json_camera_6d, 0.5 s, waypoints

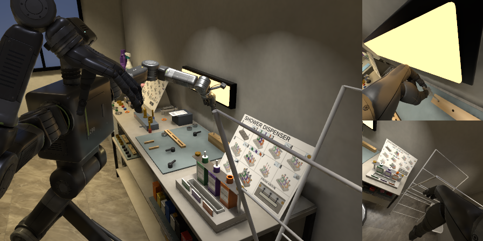R -155 -28 582, 2 93 37, 97 -11 22, 96, tips 15 -12 123, 21 106 124, 4 106 125, -13 107 122, -28 104 102. L 186 -57 1540, 22 89 41, -21 45 -87, 0, tips 15 -36 124, 17 -54 126, 6 -44 67, -10 -40 60, -21 -40 54. Base. Camera 736, -2 -93 -37
{"right": {"position": [-0.155, -0.028, 0.582], "rotation": [-0.243, -0.357, 0.902, 0.970, -0.111, 0.217], "gripper": 0.096, "thumb": [0.015, -0.012, 0.123], "index": [0.021, 0.106, 0.124], "middle": [0.004, 0.106, 0.125], "ring": [-0.013, 0.107, 0.122], "little": [-0.028, 0.104, 0.102]}, "left": {"position": [0.186, -0.057, 1.540], "rotation": [0.955, -0.103, -0.279, -0.206, 0.449, -0.869], "gripper": 0.000, "thumb": [0.015, -0.036, 0.124], "index": [0.017, -0.054, 0.126], "middle": [0.006, -0.044, 0.067], "ring": [-0.010, -0.040, 0.060], "little": [-0.021, -0.040, 0.054]}, "base": [0.000, 0.000, 0.000]}

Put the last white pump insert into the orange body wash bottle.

{"right": {"position": [-0.154, -0.028, 0.583], "rotation": [-0.242, -0.354, 0.903, 0.970, -0.113, 0.216], "gripper": 0.096, "thumb": [0.015, -0.012, 0.123], "index": [0.021, 0.106, 0.124], "middle": [0.004, 0.106, 0.125], "ring": [-0.013, 0.107, 0.122], "little": [-0.028, 0.104, 0.102]}, "left": {"position": [0.186, -0.068, 1.536], "rotation": [0.952, -0.103, -0.288, -0.215, 0.446, -0.869], "gripper": 0.000, "thumb": [0.017, -0.047, 0.121], "index": [0.019, -0.042, 0.121], "middle": [0.006, -0.044, 0.064], "ring": [-0.011, -0.042, 0.056], "little": [-0.021, -0.041, 0.052]}, "base": [0.000, 0.000, 0.000]}
